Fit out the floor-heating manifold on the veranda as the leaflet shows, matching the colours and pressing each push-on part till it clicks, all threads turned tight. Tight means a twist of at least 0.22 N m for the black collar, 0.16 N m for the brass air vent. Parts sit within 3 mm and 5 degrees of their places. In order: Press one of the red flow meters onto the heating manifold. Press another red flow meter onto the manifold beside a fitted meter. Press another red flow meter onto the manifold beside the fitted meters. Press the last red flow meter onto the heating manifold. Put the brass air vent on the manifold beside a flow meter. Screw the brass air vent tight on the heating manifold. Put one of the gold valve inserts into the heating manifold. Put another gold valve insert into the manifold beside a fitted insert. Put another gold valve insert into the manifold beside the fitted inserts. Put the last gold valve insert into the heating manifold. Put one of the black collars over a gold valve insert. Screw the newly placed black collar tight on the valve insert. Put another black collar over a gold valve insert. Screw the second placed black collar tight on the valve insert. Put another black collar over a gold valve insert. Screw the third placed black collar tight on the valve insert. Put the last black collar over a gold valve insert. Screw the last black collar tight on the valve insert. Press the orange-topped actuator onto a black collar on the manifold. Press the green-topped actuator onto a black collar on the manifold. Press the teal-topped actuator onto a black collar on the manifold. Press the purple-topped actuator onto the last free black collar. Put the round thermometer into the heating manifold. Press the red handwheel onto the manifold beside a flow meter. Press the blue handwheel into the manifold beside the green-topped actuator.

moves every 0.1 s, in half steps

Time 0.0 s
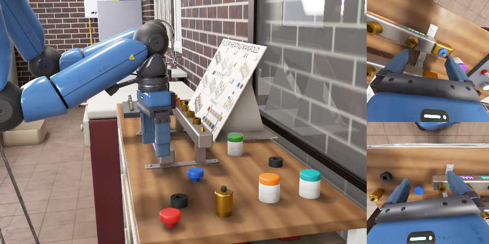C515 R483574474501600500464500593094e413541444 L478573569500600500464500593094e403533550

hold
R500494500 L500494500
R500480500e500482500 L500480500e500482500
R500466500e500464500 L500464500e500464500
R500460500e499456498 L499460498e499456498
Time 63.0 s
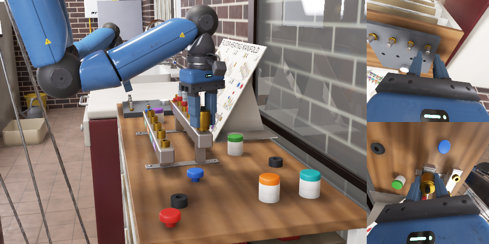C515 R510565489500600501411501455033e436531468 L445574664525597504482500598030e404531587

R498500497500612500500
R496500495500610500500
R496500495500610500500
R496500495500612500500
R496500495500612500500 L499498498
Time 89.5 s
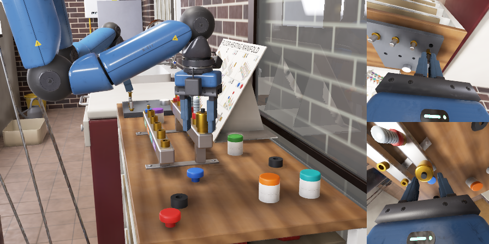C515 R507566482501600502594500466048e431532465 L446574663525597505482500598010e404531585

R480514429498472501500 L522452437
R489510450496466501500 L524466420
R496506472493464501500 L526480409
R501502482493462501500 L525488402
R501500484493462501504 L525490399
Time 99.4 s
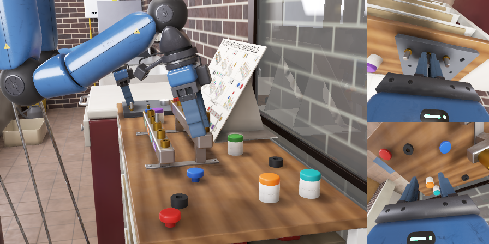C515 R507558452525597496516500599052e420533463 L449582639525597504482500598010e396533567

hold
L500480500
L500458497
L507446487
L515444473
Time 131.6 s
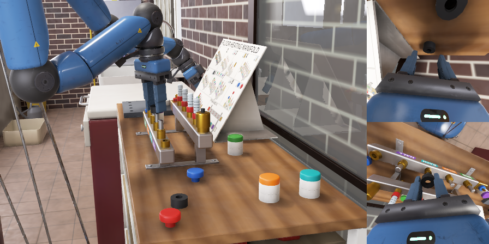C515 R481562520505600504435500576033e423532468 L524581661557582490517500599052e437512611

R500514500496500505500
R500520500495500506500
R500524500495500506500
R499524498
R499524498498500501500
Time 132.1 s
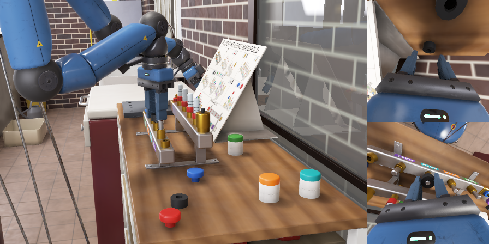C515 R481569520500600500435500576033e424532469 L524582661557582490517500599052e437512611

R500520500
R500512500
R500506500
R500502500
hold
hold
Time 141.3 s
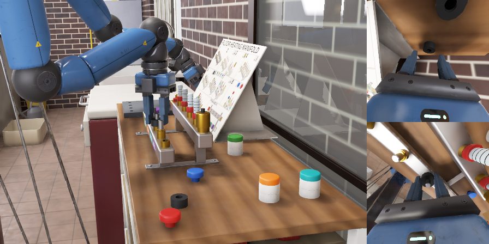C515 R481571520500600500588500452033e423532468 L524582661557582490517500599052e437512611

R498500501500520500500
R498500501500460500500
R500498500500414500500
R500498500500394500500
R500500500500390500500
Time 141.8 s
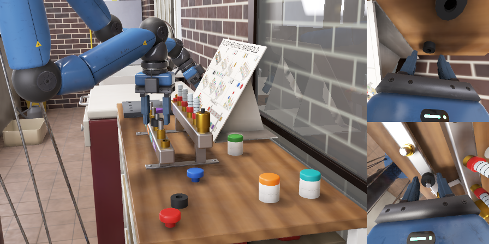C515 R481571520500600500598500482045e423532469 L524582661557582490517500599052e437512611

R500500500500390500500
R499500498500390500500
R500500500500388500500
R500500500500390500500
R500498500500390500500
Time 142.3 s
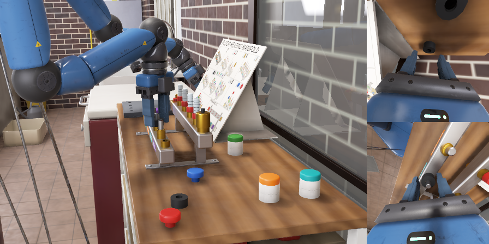C515 R481571520500600500557500582045e423532468 L524582661557582490517500599052e437512611

R499498498500390500500
R500500500500390500500
R500500500500390500500
R500500500500390500500
R500500500500390500500
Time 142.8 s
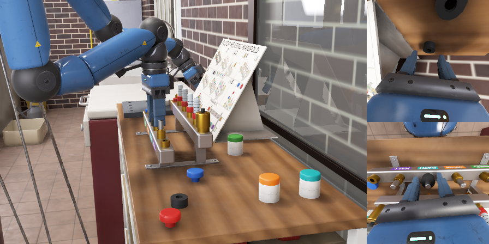C515 R481571520500600500457500590045e423532468 L524582661557582490517500599052e437512611

R500500500498390501500
R500498500500390500500
R499498498500390500500
R499500498500390500500
R500500500500390500500
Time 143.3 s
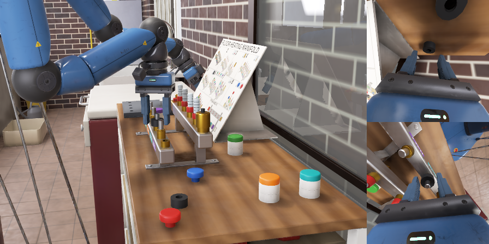C515 R481571520500600500400500508045e423532468 L524582661557582490517500599052e437512611

R500500500500390500500
R500498500500390500500
R500498500500390500500
R500500500500390500500
R500500500500390500500
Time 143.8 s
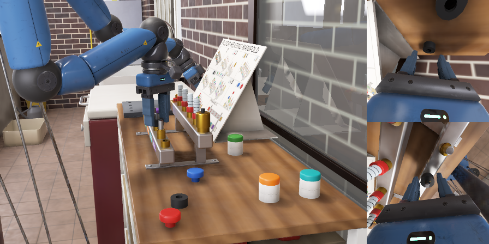C515 R481571520500600500442500418045e424532469 L524582661557582490517500599052e437512611

R500500500502390499500
R499500498502390499500
R499500498500390500500
R500498500500396500460
R500498500500434500460
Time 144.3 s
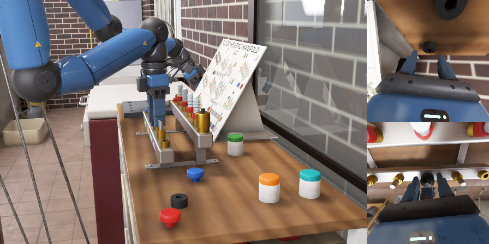C515 R481571520500600500540500408045e423532468 L524581661557582490517500599052e437512611

R500500500500476500460
hold
hold
R500498500500500500466
hold
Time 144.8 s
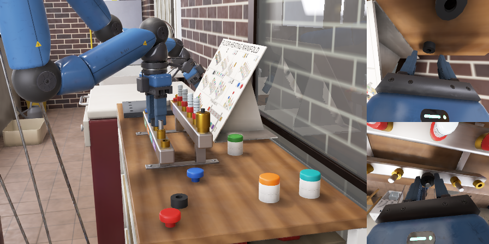C515 R481571520500600500550500413033e423532468 L524582661557582490517500599052e437512611

hold
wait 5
R500496500500546500500
R500498500500592500500
R499498498500610500500
R499498498500610500500
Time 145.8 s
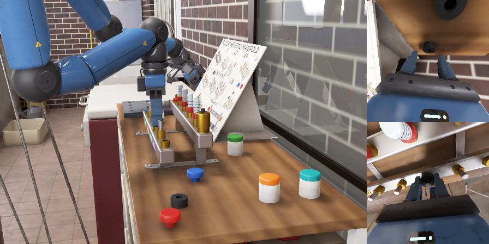C515 R481571521500600500497500400033e423532468 L524582661557582490517500599052e437512611

R499498498500610500500
R500498497500610500500
R500498497500610500500
R500498497500610500500
R499498496500610500500
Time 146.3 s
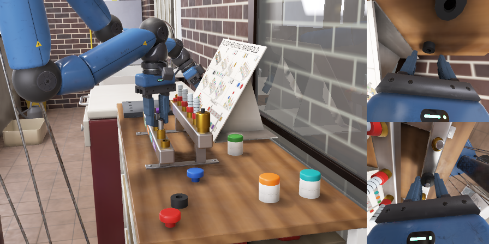C515 R481571521500600500412500452033e423532469 L524582661557582490517500599052e437512611

R499498496500610500500
R498498497500610500500
R498498497500610500500
R498498497500610500500
R496498495500606500500
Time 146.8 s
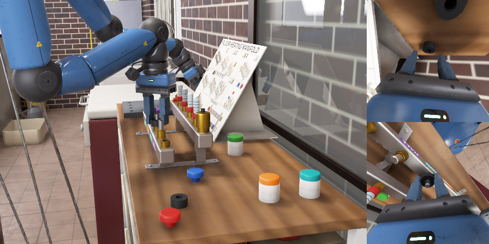C515 R481571521500600500414500551033e423532469 L524582661557582490517500599052e437512611

R496498495500580500500
R496496495498552501500
R495496496498538501500
R495496496500536500500
R495496496500536500500
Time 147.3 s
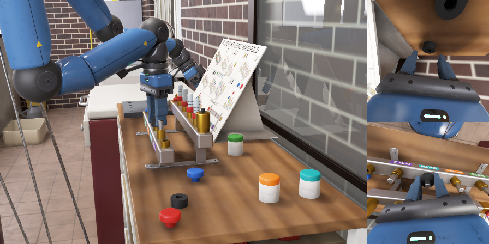C515 R481571521500600500453500588033e423532468 L524582661557582490517500599052e437512611

R495496496500540500500
R495496496500566500500
R495498496501594502500
R496498498501608502500
R496498498501610502500
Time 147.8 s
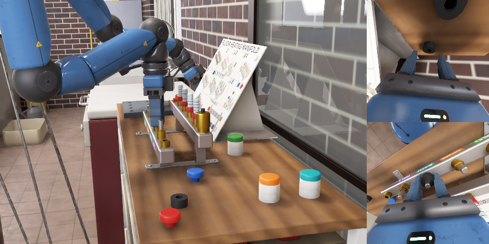C515 R481572520500600500522500598033e423532468 L524582661557582490517500599052e437512611

R496498498501610502500
R494498499501610502500
R494498499500610500500
R496498501500610500500
R497498500500610500500
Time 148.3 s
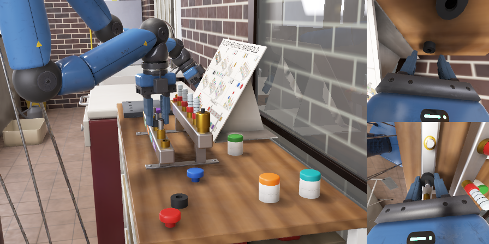C515 R481572520500600500595500530033e423532468 L524582661557582490517500599052e437512611

R497498500500608500500
R497498500500610500500
R497498500500602500511
R497496500500564500500
R498496501500524500500
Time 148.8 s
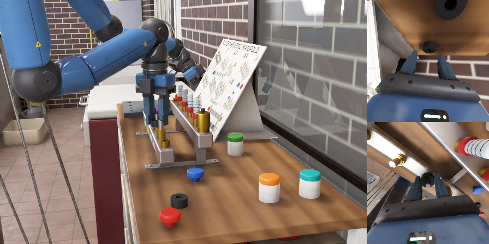C515 R481572520500600500584500445033e423532468 L524582661557582490517500599052e437512611

R498496501500506500500
R499498498500502500500
R499500498500502500500
R500500500500494500500
R500500500500456500500
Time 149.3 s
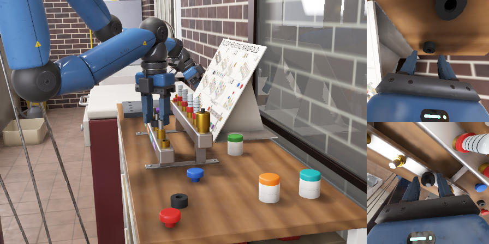C515 R481571520500600500583500444044e423532468 L524582661557582490517500599052e437512611

R500500500500414500500
R500500500500394500500
R500500500500390500500
R500498500500390500500
R500498500500390500500
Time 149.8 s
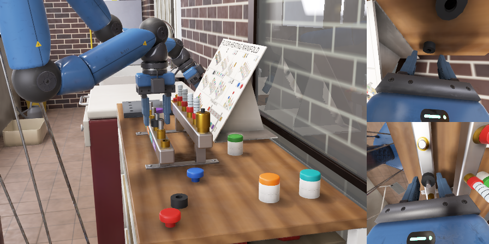C515 R481571520500600500594500533044e423532469 L524582661557582490517500599052e437512611

R500500500500390500500
R499500498500390500500
R499500498500390500500
R500500500500390500500
R500500500500390500500
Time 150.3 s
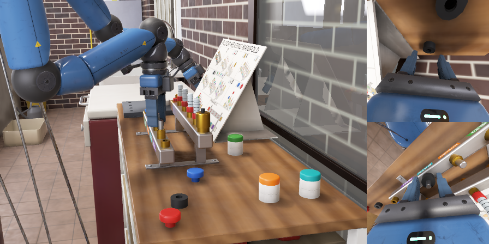C515 R481571520500600500519500598044e423532468 L524582661557582490517500599052e437512611

R500498500500390500500
R500498500500390500500
R500500500500390500500
R500500500498390501500
R499500498498390501500
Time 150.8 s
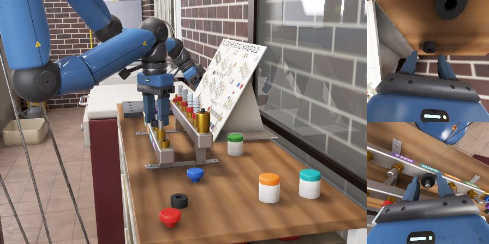C515 R481571520500600500425500566044e423532469 L524582661557582490517500599052e437512611

R500498500500390500500
R500500500500390500500
R500500500500390500500
R499500498500390500500
R499498498500390500500
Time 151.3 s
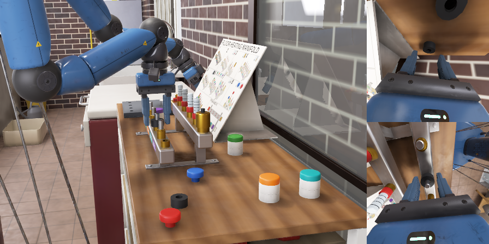C515 R481571520500600500405500468044e423532469 L524582661557582490517500599052e437512611

R500498500500390500500
R500500500500390500500
R500500500500390500500
R500500500500390500500
R500500500500390500500
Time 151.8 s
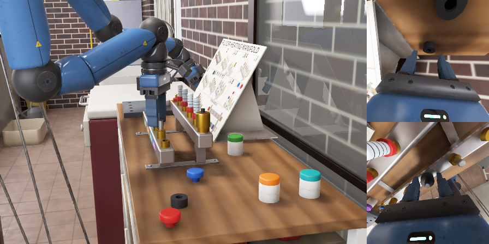C515 R481571520500600500480500402044e423532469 L524582661557582490517500599052e437512611

R500500500500390500500
R500498500500396500460
R499498498500434500460
R499500498500476500460
R500500500500496500462
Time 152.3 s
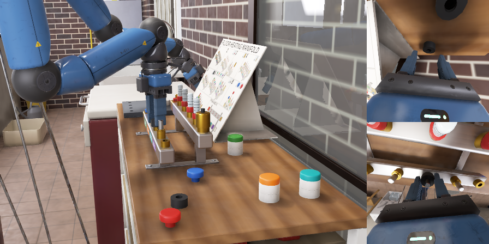C515 R481571520500600500549500413033e423532468 L524582661557582490517500599052e437512611

R500500500
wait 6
R500502500
hold
hold
R500502500500546500500
R500502500500592500500
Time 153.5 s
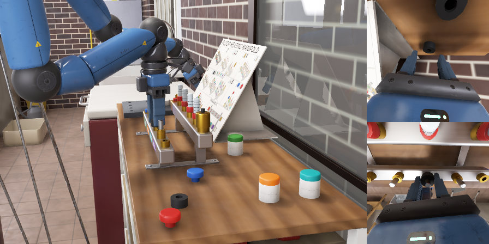C515 R481571520500600500537500407033e423532469 L524581661557582490517500599052e437512611

R500502500500608500500
R502502499500608500500
R500502497500610500500
R500502497500612500500
R500502497500612500500
